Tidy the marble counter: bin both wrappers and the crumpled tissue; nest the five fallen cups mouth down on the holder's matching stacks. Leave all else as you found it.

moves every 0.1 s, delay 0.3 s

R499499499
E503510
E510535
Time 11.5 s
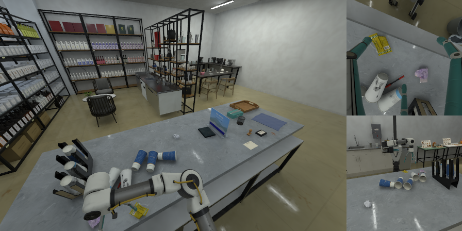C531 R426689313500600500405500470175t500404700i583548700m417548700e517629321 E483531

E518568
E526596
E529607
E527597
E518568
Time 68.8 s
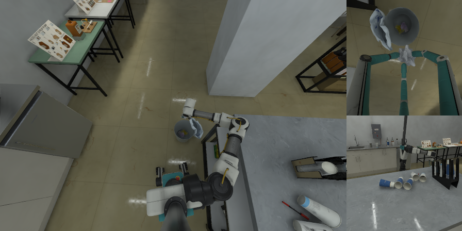C564 R530769385498599517407492536031t500480700i522514700m482509700e600672317 E491563

R499581499506500501500e479546493
R499582499506500501500e475546492
R499581499506500501500e471547491
R500581499507500500500e467550488
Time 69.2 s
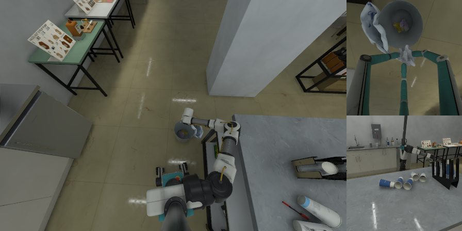C564 R530797385497597522407489535031t500480700i522514700m482509700e596686315 E491563

R500578499507500500500
R500569499506500500500
R499557499505500501500
R499540500
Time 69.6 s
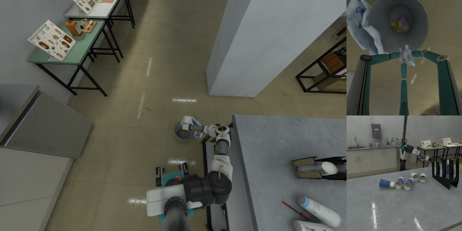C564 R530825385496596528407486535031t500480700i522514700m482509700e586702313 E491563

R500526499t500507498
R500512500502500500500t500498499i497497498m500501499
Rt500481500i511505499m485510500
Rt500471500i520511499m475515500
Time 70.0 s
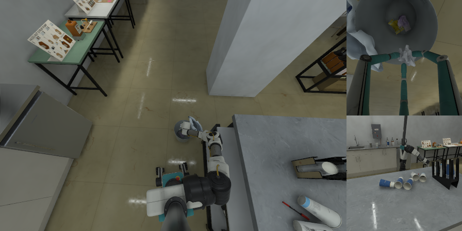C564 R530846385496594533407484534031t500480700i522514700m482509700e575716307 E491563

Rt500475499i519510499m477514499
Rm487508500
Rt500497500i504502500
hold
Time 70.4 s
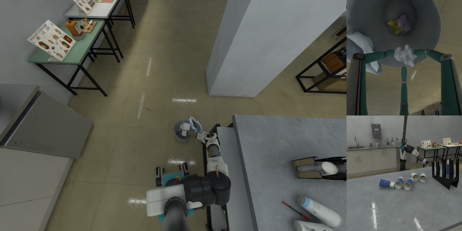C564 R530850385496594534407483533063t500461700i533519700m468518700e572718306 E491563

hold
hold
R500498499
hold
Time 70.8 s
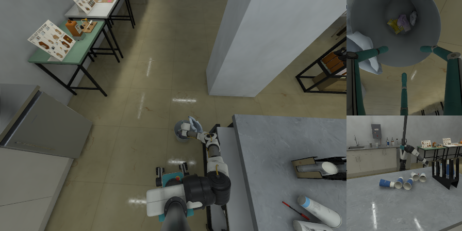C564 R530850386496594534407483533091t500448699i545526700m455526700e572719306 E491563

R500497500
hold
hold
hold
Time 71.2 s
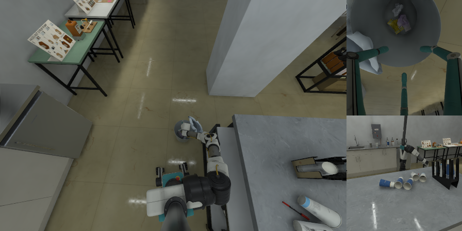C564 R530850385496594534407483533091t500448699i545526700m455526700e572718306 E491563

hold
R500499499
hold
R501493498
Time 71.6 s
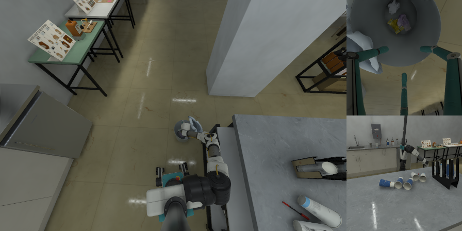C564 R530849386496594534407483533091t500448699i545526700m455526700e572718306 E491563

R502479495498501500500
R504460493496502500500e531473511
R506441491494504500500e541460514
R508428489493505500500e545453514
R509420486492505500500e545450510
R510417483491505500500e542450507
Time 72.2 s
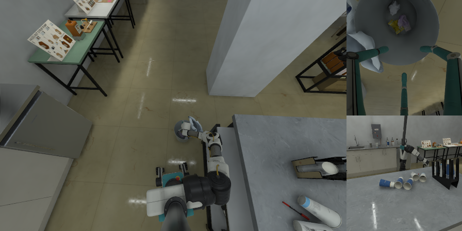C564 R531844384496594533408484535091t500448699i545526700m455526700e578715307 E491563

R512417481491505500500e540451503
R514419477491505500500e539453498
R518421472491504499500e539455493
R520424467491504499500e539458487
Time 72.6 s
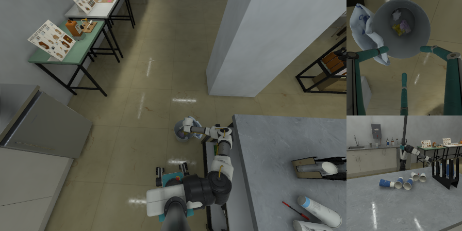C564 R533823381497596527409486540091t500448699i545526700m455526700e593699311 E491563

R523426463492504499500e539460482
R525429460492504500500e539462477
R527431457492504500500
R528433456492504500500
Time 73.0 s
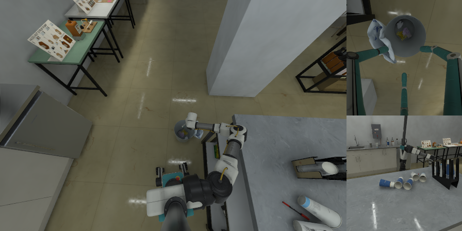C564 R539793371499599517412491547091t500448699i545526700m455526700e607683308 E491563

R528434456492504499500
R527438458493504499500
R523445463493504499500
R519456470494503500500
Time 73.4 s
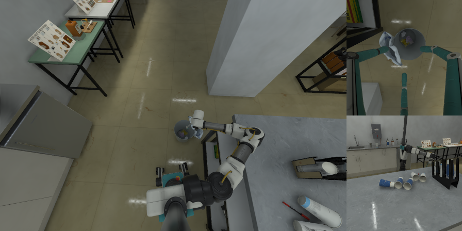C564 R548770357499600509414494551091t500448699i545526700m455526700e620671299 E491563

R513468479
R508480486497501500500
hold
hold
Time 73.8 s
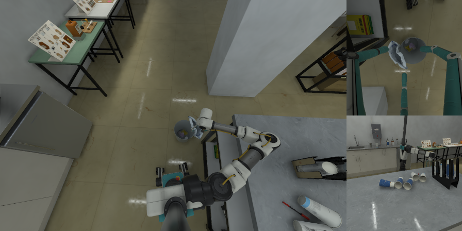C564 R556753345500600503416498555091t500448699i545526700m455526700e629663289 E491563

hold
hold
R499498499
R499495499e500497499
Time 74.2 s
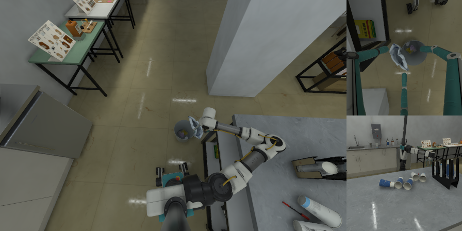C564 R558746341499600500417499556091t500448699i545526700m455526700e631661286 E491563

R499490499e500495497
R499483499e500492496
R500478499e499489495
R500474499e499484495
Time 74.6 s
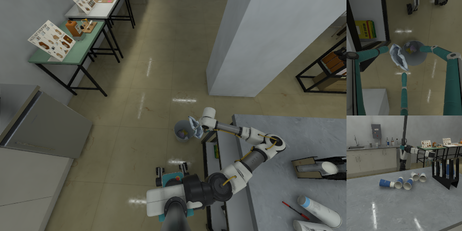C564 R558746341500600500417500556091t500448699i545526700m455526700e631661286 E491563

R499470499e499481495
R499467499e499480495
R499468499e499480495
R499468499e499478495
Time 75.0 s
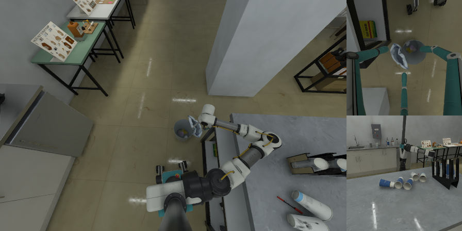C564 R558745346500600500417500556091t500448699i545526700m455526700e630663290 E491563

R499471499e499477496
R499471499e499477496
R499472499e499477496
R499472499e499476496
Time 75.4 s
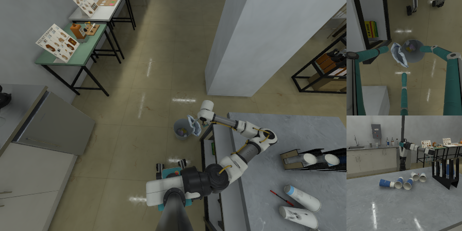C564 R556744354499600500417499556091t500448699i545526700m455526700e628667297 E491563

R499471499e499475497
R499472499e500476497
R499475499e500479497
R499477499e500480497
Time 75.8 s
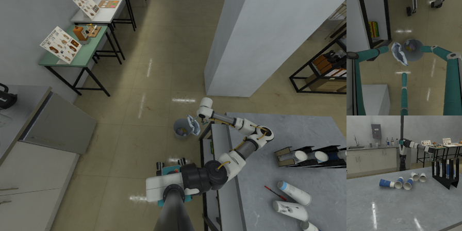C564 R555744360500600500417500556091t500448699i545526700m455526700e627668302 E491563

R499475499e500480497
R499475499e500480497
R499475498e500480497
R499474499e500479497
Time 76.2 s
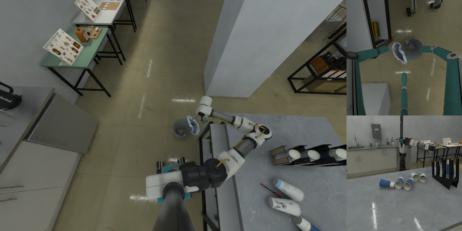C564 R555744363500600500417500556091t500448699i545526700m455526700e626669304 E491563

R499473498e500477497
R499471499e500476498
R499475499e500478498
R499476499e500479498
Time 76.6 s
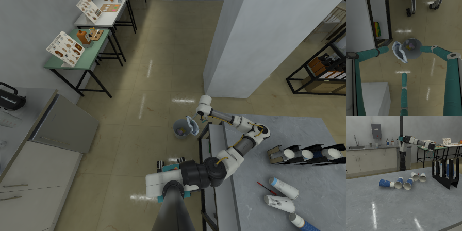C564 R555744365500600500417500556091t500448699i545526700m455526700e625671306 E491563

R499475499e500479498
R499474499e500479497
R499472498e500479497
R499471498e500478497
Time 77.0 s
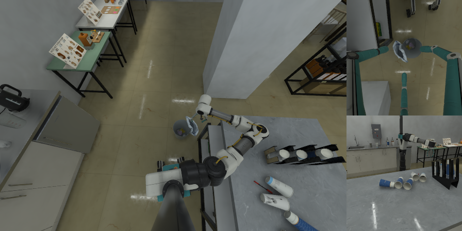C564 R554745366500600500417500556091t500448699i545526700m455526700e624671307 E491563

R499471499e500477497
R499475499e500478497
R499480499e500483497
R499486499
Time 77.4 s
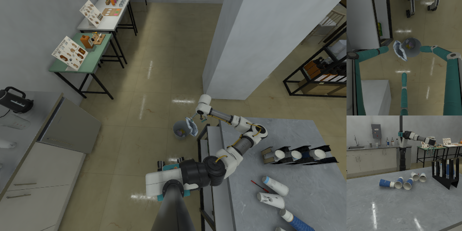C564 R554745366500600500417500556091t500448699i545526700m455526700e624674307 E491563

R499491498e500497498
hold
hold
hold
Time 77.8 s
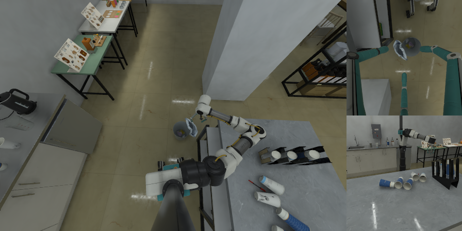C564 R554746367500600500417500556091t500448699i545526700m455526700e624676307 E491563

hold
B498500496
B494499485
B488499470
B482499456
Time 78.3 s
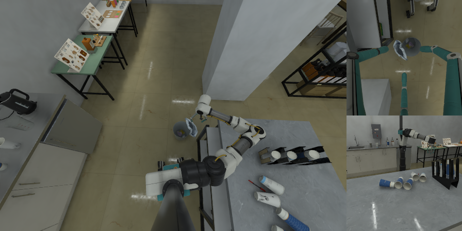C564 R554746367500600500417500556091t500448699i545526700m455526700e624676307 E491563

B476499444
R500498498500500500500 B472498434
B469499426
B467499422
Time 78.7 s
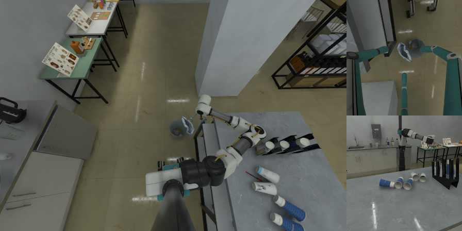C564 R555746366500600500417500556091t500448699i545526700m455526700e623676309 E491563

B466499420
B467499422
B470499427
R497499499 B473499435
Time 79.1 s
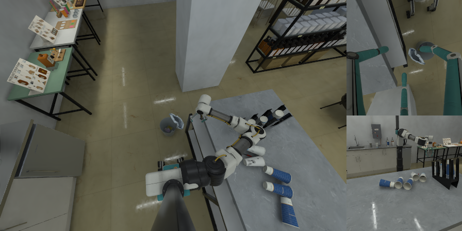C564 R554746366500600500417500556091t500448699i545526700m455526700e620676311 E491563

B477499445
B482499457
B488499470
B494500485
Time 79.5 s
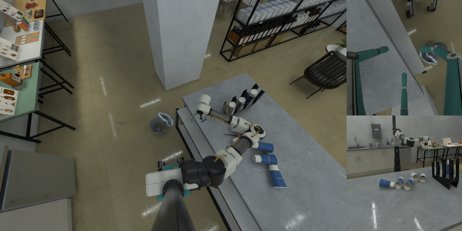C563 R553746367500600500417500556091t500448699i545526700m455526700e620676311 E491563

hold
hold
hold
hold
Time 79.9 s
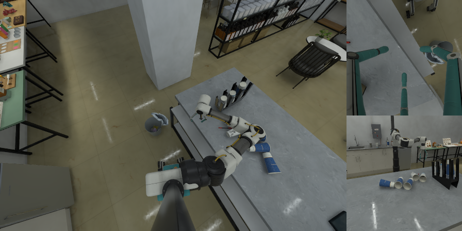C563 R553746367500600500417500556091t500448699i545526700m455526700e622676308 E491563

hold
hold
hold
R511500500499498495500
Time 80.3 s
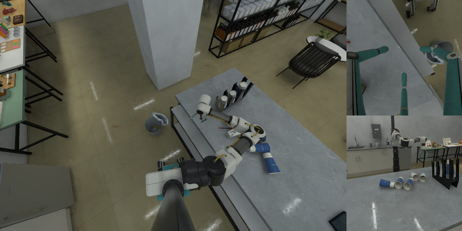C564 R554746367500600500417500556091t500448699i545526700m455526700e623676307 E491563

R524501502497495490500
R541503505494491483500
R553505507492488478500
R564506508491486473500
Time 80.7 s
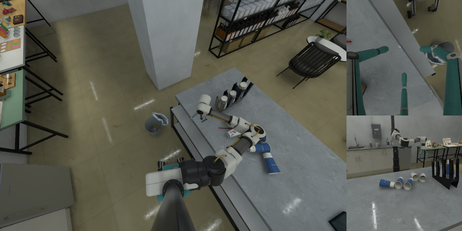C564 R556746367502600499416502555091t500448699i545526700m455526700e623676307 E491563

R571507507491485470500
R575508507490484468500
R576509507490484468500
R577510507490484467500e498504501
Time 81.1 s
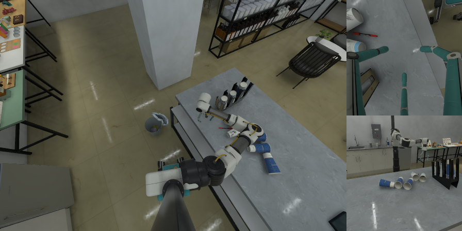C564 R577748369528596492414528542091t500448699i545526700m455526700e621676309 E491563

R576511506490483468500
R573514505491484469500
R566520504492485472500
R546532503495490480500
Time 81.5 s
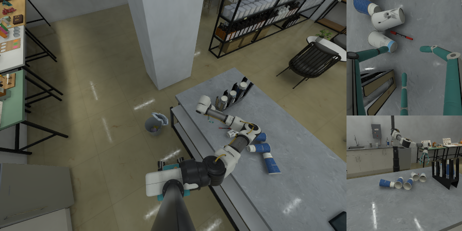C564 R605751372561578490424562521091t500448699i545526700m455526700e620678311 E491563

R525541501497494488500
R508539500
R502529499
R500515499
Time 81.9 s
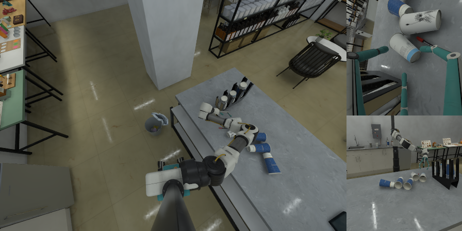C564 R626755374581558494442582505091t500448699i545526700m455526700e619681310 E491563

hold
hold
R498499499
hold
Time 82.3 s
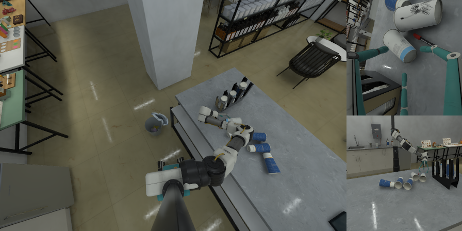C564 R628767374584554495446584503091t500448699i545526700m455526700e616687311 E491563

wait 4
R499498498
hold
hold
hold
R508505498
R518511497
R526517496
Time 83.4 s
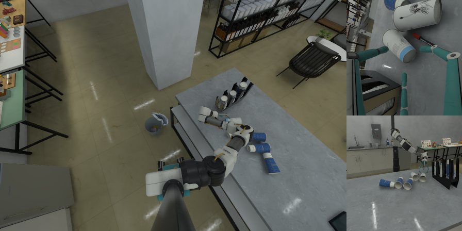C564 R628767374584554495446584503091t500448699i545526700m455526700e616687311 E491563

R527517497e505498494
R523515497
R517510498501499501500t500503500i498499500m502499500
R510505498t500508500i493496500m507496500
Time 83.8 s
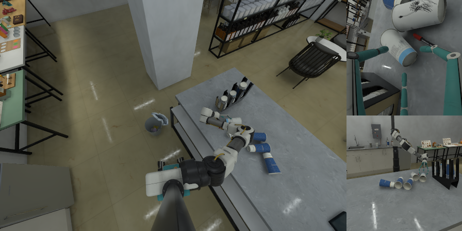C564 R634771373584554495446584503091t500448699i545526700m455526700e617687310 E491563

Rt500512500i490494500m510494500
Rt500512500i490494500m510494500
Rt500512500i490494500m510494500
R498499499t500499500i489494500m500500499
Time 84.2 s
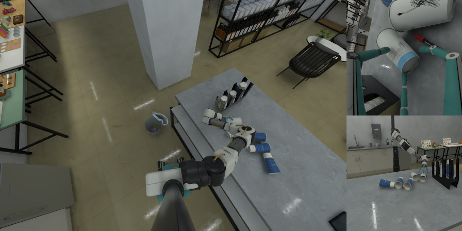C564 R640775373584555496445584503080t500454699i540523700m459524700e618687308 E491563

Rt500502499i497499499m503498499
Rt500507498i493496498m509494498
Rt500513498i491494497m516492497
Ri490494497
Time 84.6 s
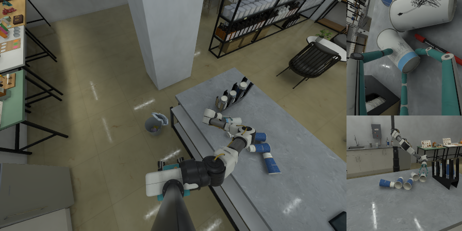C564 R640775373583555496445584503067t500459700i532518700m464520700e618687308 E491563

R499496498i489494498
R499485499t500510499
R499470499500500500500m512492498
R499455499
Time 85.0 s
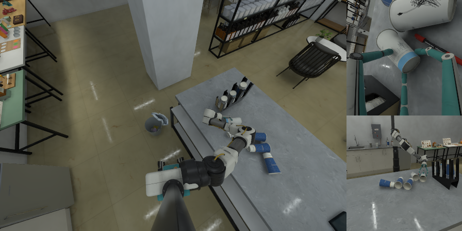C564 R640775373584555496445584503063t500462699i532518699m466520699e618687308 E491563

R500446498t500505499i487496497m512494498
R500445499i486497497m513496497
R499450499
R499462499t500501500m513498498
